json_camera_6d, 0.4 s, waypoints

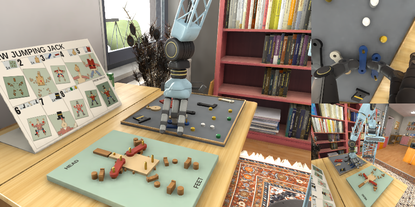R 84 71 960, 0 95 30, -25 29 -92, 18, tips 0 -22 158, 30 124 157, 0 20 160, -30 125 157. Base. Camera 421, -1 -94 -35
{"arm": {"position": [0.084, 0.071, 0.960], "rotation": [0.969, 0.075, -0.237, -0.249, 0.291, -0.924], "gripper": 0.018, "thumb": [0.000, -0.022, 0.158], "index": [0.030, 0.124, 0.157], "middle": [0.000, 0.020, 0.160], "ring": [-0.030, 0.125, 0.157]}, "base": [0.000, 0.000, 0.000]}

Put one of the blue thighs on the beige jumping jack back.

{"arm": {"position": [0.084, 0.070, 0.960], "rotation": [0.968, 0.076, -0.238, -0.249, 0.290, -0.924], "gripper": 0.009, "thumb": [0.000, -0.018, 0.158], "index": [0.030, 0.124, 0.157], "middle": [0.000, 0.015, 0.160], "ring": [-0.030, 0.125, 0.157]}, "base": [0.000, 0.000, 0.000]}
